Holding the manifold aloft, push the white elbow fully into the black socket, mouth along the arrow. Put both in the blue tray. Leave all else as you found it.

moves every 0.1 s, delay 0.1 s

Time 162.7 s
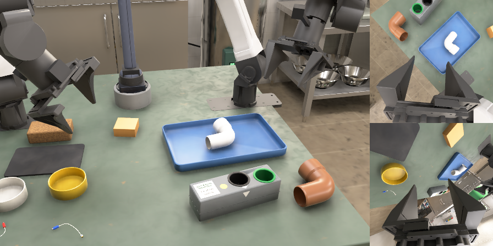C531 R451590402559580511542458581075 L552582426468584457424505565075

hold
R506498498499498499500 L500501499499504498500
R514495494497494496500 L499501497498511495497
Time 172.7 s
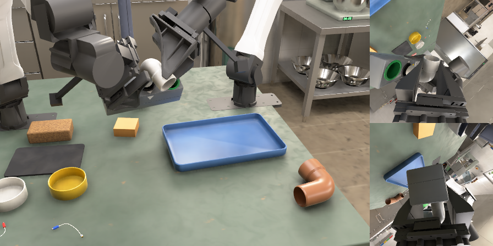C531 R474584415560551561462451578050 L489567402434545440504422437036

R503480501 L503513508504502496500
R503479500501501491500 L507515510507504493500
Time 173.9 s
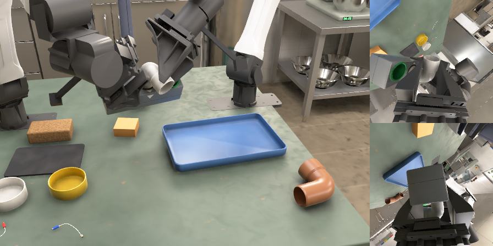C531 R474583415561550561462451578050 L488570403435555448492426433036

R508476500500501488500 L506535517510503490500
R509475501 L503533515509503492500
R510475501500500487500 L503532515
hold
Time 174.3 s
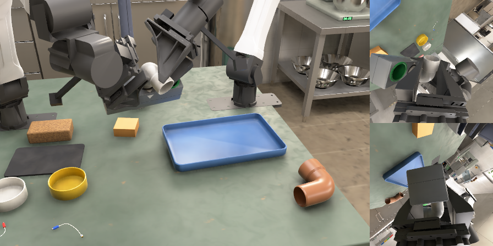C531 R474583415561550562462451578050 L488570403435555448491426433036

R510474500
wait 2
R526451490494499470500 L498557545524514491500
R542428481488497454500 L494581576539524491500
R553401474482494437500 L493601610555534491500
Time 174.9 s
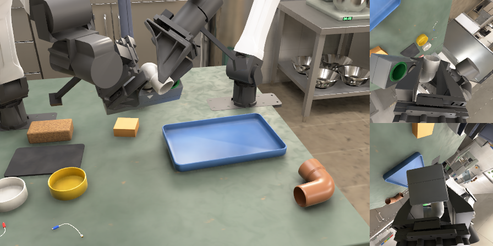C531 R474583415561550562461451578050 L487570403434555448491426433036

R561380468476491424500 L494613637568541492500
R562377465474490422500 L496614643570543493500
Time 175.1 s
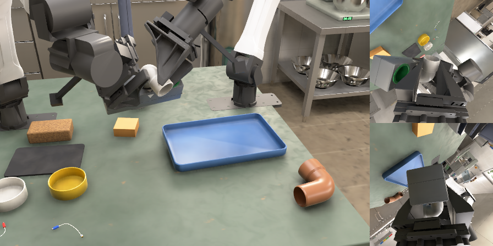C531 R475582415562549562460452578050 L486571405432555451490427433036

R561379464474491423500 L498613645569543494500
R559381463473491425500 L498611646569544495500
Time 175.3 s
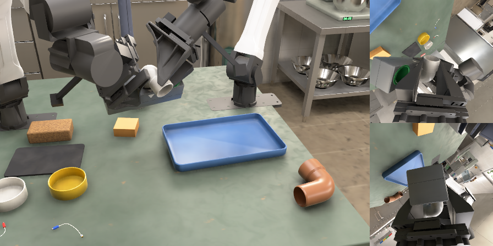C531 R476582415563548561460453579050 L486573405429554454488427433036

R558382461 L499610647569543496500
R557384460471491427500 L499609647571543496500
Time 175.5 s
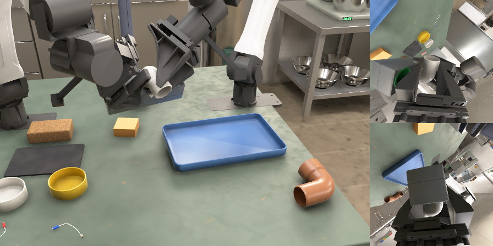C531 R476582414564548561460453579050 L485574405426552457486426435036

R557386458 L499608646573543496500
R557387457470492428500 L498607646574543497500
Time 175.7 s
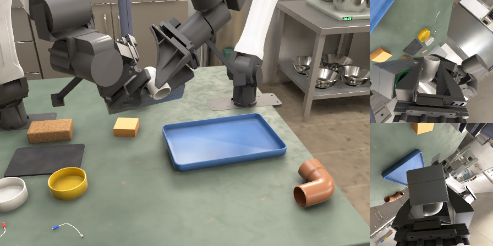C531 R476582414564548561460453579050 L484574405421548460485423437036

R556391457470493430500 L497603641572542497500
R550409462475494440500 L496591618560536496500
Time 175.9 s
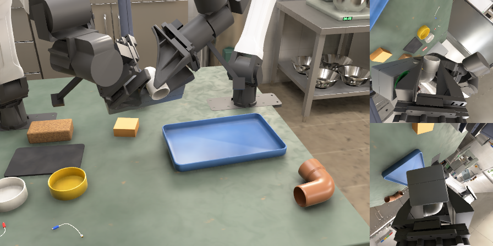C531 R476582414564548561460453579050 L484574405419546463484422439036

R542430469481496452500 L495575590546528495500
R531449478487497465500 L494552562533520496500
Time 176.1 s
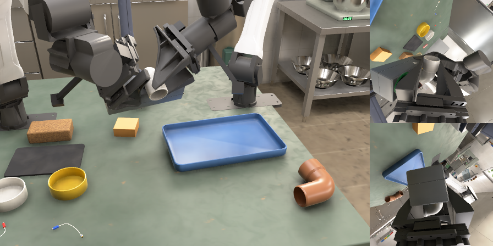C531 R476582414564548560461453579050 L483574404416543466483421441036

R519466488493498478500 L494527534519512498500
R503483502499498493500 L497495506503503501500
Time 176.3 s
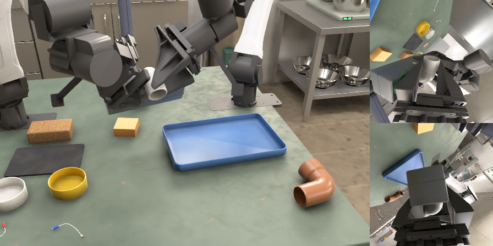C531 R476582414563548561460453579050 L484574404416543467482421442036

R489496514504498505500 L500471484490496504500
R490496512 L499477487493497504500
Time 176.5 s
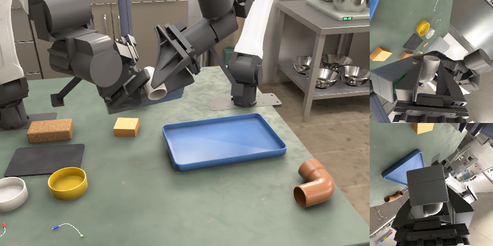C531 R475582415563548561461452578050 L484573403416543465482420443036

R495492507502499500500 L497489495498499503500
R497491504501500499500 L496492497499500503500
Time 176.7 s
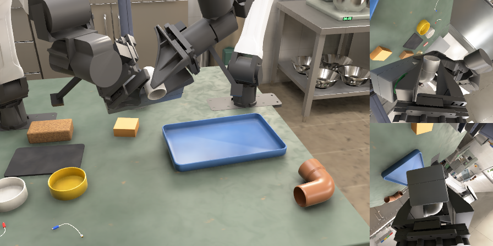C531 R475582415562548562461451578050 L484572402417542465483419444036

L496493498
L496493498499500502500
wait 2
L497493498499500502515
L499492498
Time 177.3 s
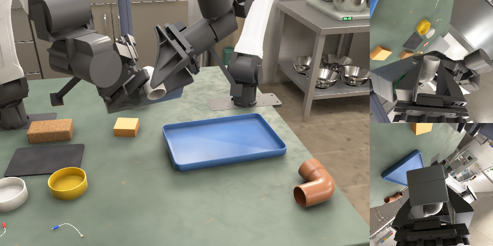C531 R475582415562548562461450578050 L484572403417542465483419443036

L506483498496500502500
L515473499494500501500
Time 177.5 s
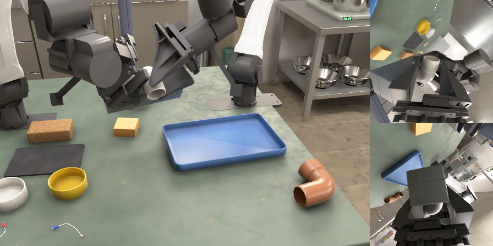C531 R475582416562548562461450577050 L484572402417542464483419443051

L524466502493500501500
R501494502499499497500 L532460503494499500500
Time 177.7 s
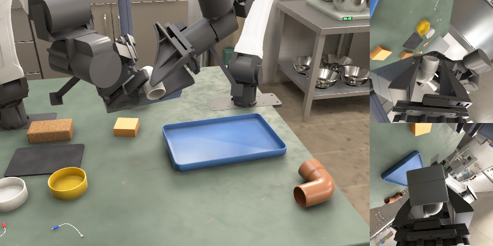C531 R474582416562548562462450577050 L487571402417542463484419444051

R510503501496498498500 L537462499497497499500
R522513500492497499500 L541467493500493497500
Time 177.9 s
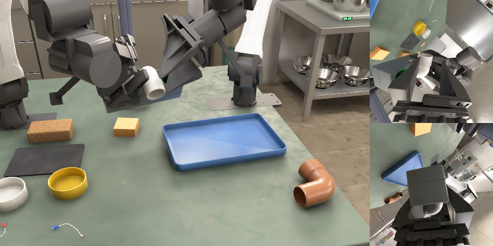C531 R474582416562548562461450577050 L490566401418540459486417447051

R538524498485496498500 L549471487502487494500
R555533498479496498500 L556471484503482493500
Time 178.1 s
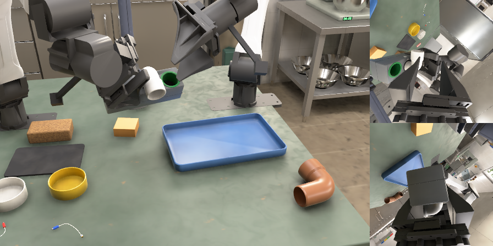C531 R475583416561550562461452578050 L497560399420539455488415448051

R568535497474498495500 L559470484503479492500
R577531495472501492500 L560470486503478492500
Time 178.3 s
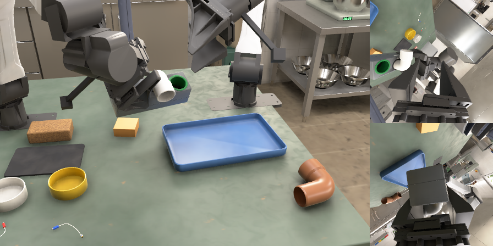C531 R482588418558556560457459580050 L506553395426541446491415448051

R583521495472505488500 L557474490504479493500
R584512496474508484500 L553478494504481494500
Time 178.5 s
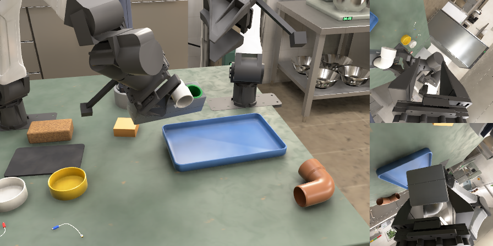C531 R492593419557562554454470584050 L515547392434542438495415448051

R582504498477510482500 L546484498505484494500
R576499499481510481500 L537488501505487495500
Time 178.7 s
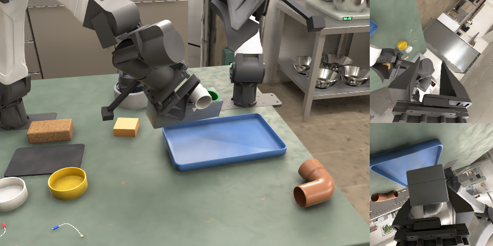C531 R499596420560564548454478586050 L521544391439543433498415447051

R560503497486509484500 L527492502504490496500
R543510494 L519496503504493497500
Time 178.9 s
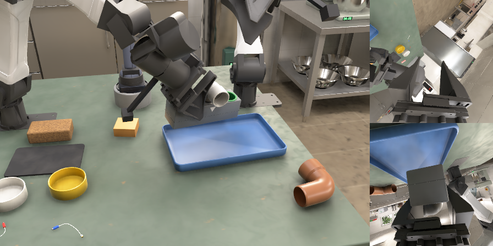C531 R509597421565565540455490589050 L527541390445545430500416446051

R528513492494506491500 L513499502
R517514494
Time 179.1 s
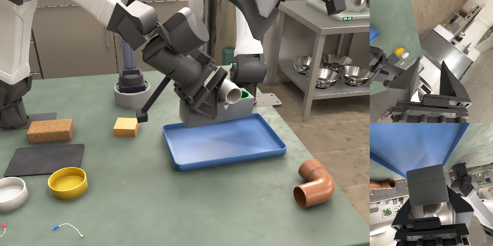C531 R516598421570563534458498591050 L530540391449547428502417445051

hold
hold
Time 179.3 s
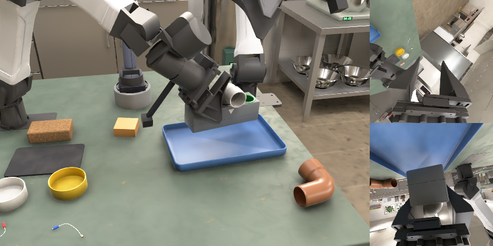C531 R517601421571563532460499591050 L531540391449547428502417444051

hold
hold
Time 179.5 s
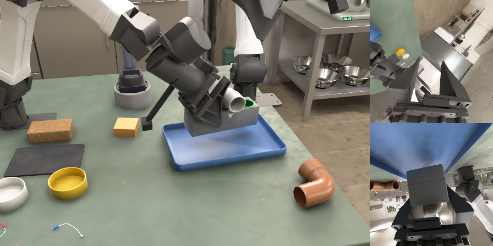C531 R517602420571563531460500592050 L531540391449548428502418443051

R509503492498500494500
R508509486497500494500
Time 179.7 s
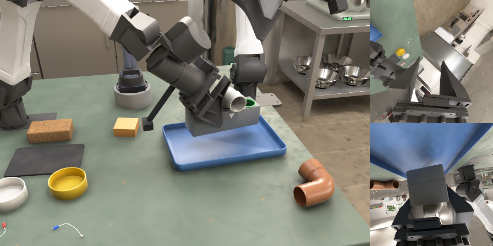C531 R517602420572562530461501592050 L531540391449548428502418443051

R507518484497500493500
R507524485497499493500
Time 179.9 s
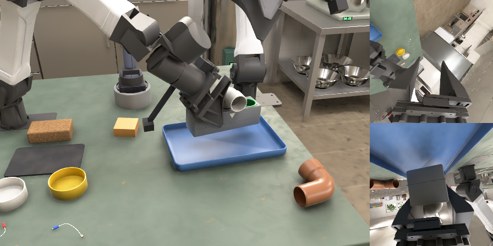C531 R518602419573562530461501592050 L531541391449548428502418443051

R505526488
R505524492498498495500
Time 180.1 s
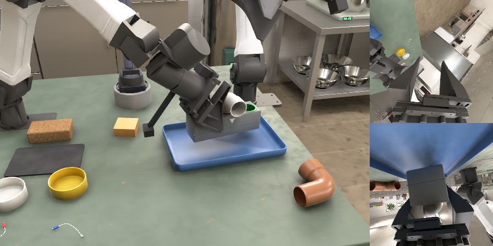C531 R517607417573562529462502592050 L531541391449548428502418443051

R506518496499498495500
R506513497499498495500
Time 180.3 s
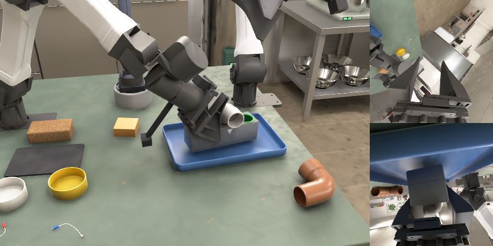C531 R516612416573562529462502592050 L531540391449548428502418443051

R504511497
R502511498500499498500
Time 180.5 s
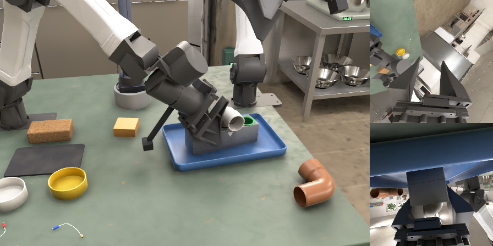C531 R517612416574561529461503592050 L531540391449548428502418443051

hold
hold
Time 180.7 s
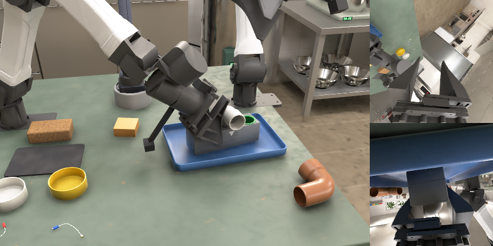C531 R518612416575560529461504592050 L531540391449548428502418443051

R500510498500499499519
R501509498
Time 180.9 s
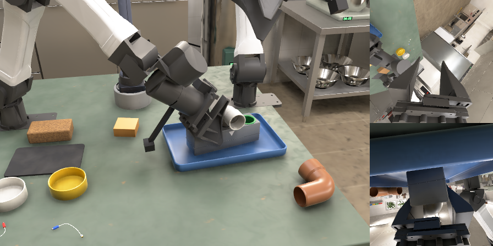C531 R518612416575560529461504592050 L531540391449548428502418443051

hold
R499505498
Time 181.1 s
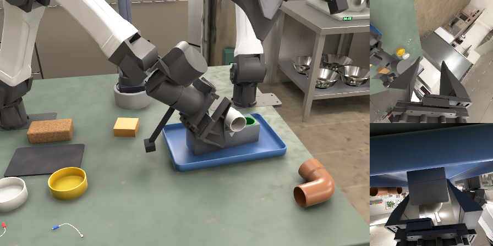C531 R518612416575559529461505592069 L531540391449548428502418443051

R497489498500499498500
R495470496500498496500
R490457494499498495500
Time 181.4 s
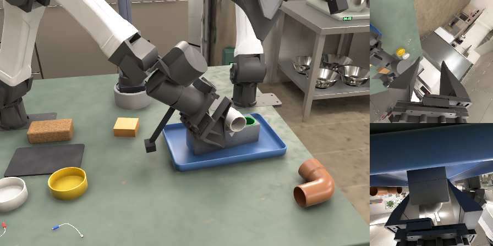C531 R518611416575559529461505592069 L531540391449548428502418443051

R485445492
R481437490
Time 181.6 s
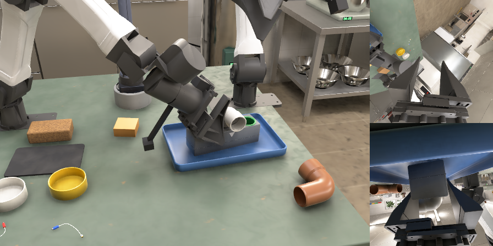C531 R516606415576558529461506592069 L531540391449548428502418443051

R477437490
R474442491
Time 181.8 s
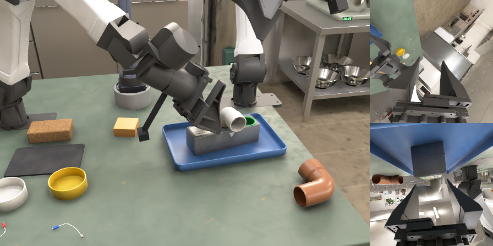C531 R515600413577557528461507592069 L531540391449548428502418443051

R472446492
R472453495
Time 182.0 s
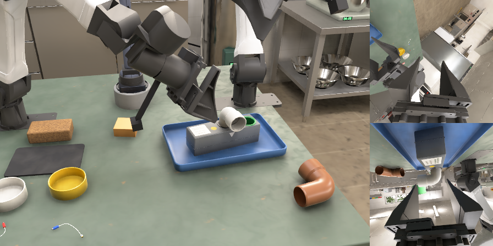C531 R512592411578556528461508592069 L531540391449548428502418443051

R474461498
R479470500
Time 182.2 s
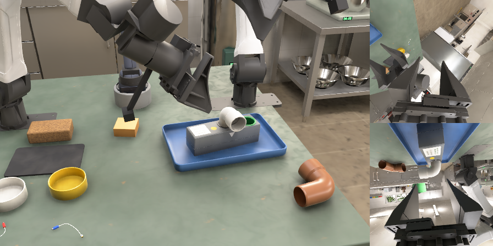C531 R508586410578556528461509592069 L531540391449548428502418443051

R483477501
hold
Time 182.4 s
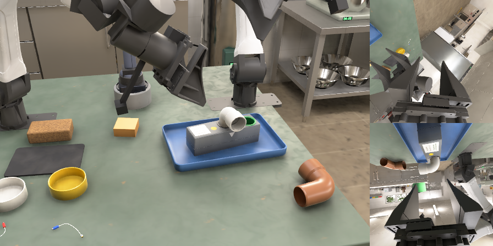C531 R505582410578556528461508592069 L531540391449548428502418443051

hold
hold
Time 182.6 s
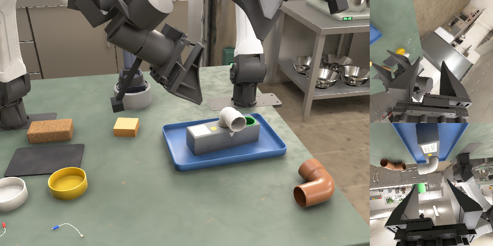C531 R504582410577557529460507592069 L531540391449548428502418443051

hold
hold
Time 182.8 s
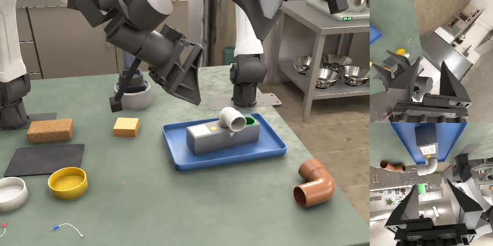C531 R504583410576558530460506592069 L531540391449548428502418443051

hold
hold
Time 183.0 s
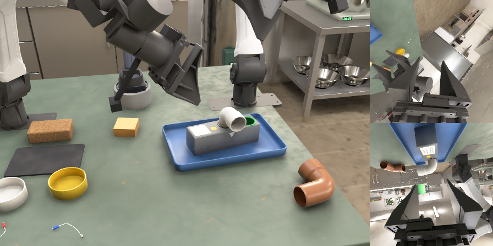C531 R503583411576558530460505591069 L531540391449548428502418443051

hold
hold
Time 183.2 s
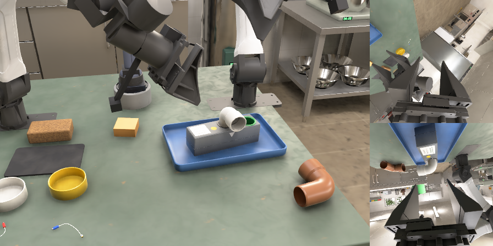C531 R503583411576558530460505591069 L531540391449548428502418443051

hold
hold
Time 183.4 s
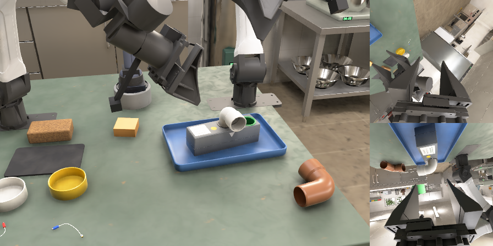C531 R503583411576558530460505591069 L531540391449548428502418443051

hold
hold
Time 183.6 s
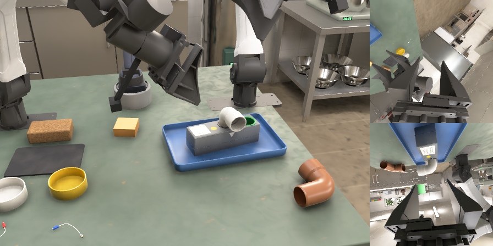C531 R503583411576558530460505591069 L531540391449548428502418443051

done
